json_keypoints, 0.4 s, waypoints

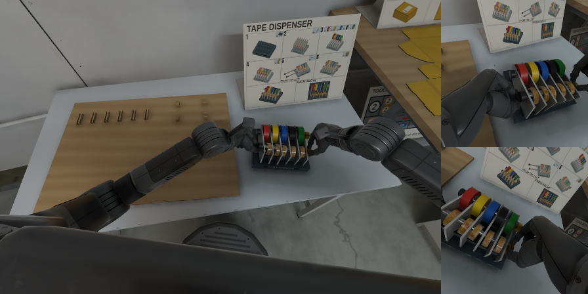R 419 -240 75, -9 14 -99, 99 5 -9, 3, tips 16 33 124, 17 57 124, 7 44 69, -10 41 61, -21 40 55. L 408 -66 61, -11 -67 -74, -98 -5 20, 0, tips 15 -41 122, 21 -49 125, 7 -43 69, -10 -41 61, -21 -40 55. Base. Head 7 58. Camera 76 8 622, 50 7 -86, 12 -99 0
{"right": {"points": [430.3, -256.4, 193.4, 407.7, -240.5, 76.1, 430.3, -239.4, 74.1], "thumb": [15.5, 32.9, 123.8], "index": [16.6, 57.1, 124.4], "middle": [6.6, 44.0, 68.6], "ring": [-9.7, 41.0, 61.0], "little": [-21.4, 39.8, 55.3]}, "left": {"points": [421.6, 14.4, 149.2, 398.3, -66.3, 63.0, 417.9, -65.2, 59.0], "thumb": [14.8, -40.6, 122.4], "index": [20.7, -48.6, 124.7], "middle": [6.6, -43.3, 69.0], "ring": [-9.8, -40.6, 60.8], "little": [-20.7, -40.2, 54.8]}, "base": [0.0, 0.0, 0.000], "head": [0.125, 1.009]}

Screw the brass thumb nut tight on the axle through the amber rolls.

{"right": {"points": [429.9, -257.1, 191.0, 408.5, -241.2, 73.6, 428.4, -240.3, 71.7], "thumb": [15.5, 37.5, 122.8], "index": [17.1, 54.3, 123.8], "middle": [6.5, 44.1, 68.7], "ring": [-9.9, 41.1, 60.2], "little": [-21.5, 40.4, 54.9]}, "left": {"points": [421.4, 11.1, 150.4, 397.9, -70.1, 64.6, 417.5, -69.1, 60.7], "thumb": [16.3, -52.8, 117.8], "index": [20.1, -33.9, 118.7], "middle": [6.6, -43.4, 64.1], "ring": [-9.8, -41.5, 57.0], "little": [-20.8, -40.2, 52.1]}, "base": [0.0, -0.1, 0.000], "head": [0.122, 1.008]}
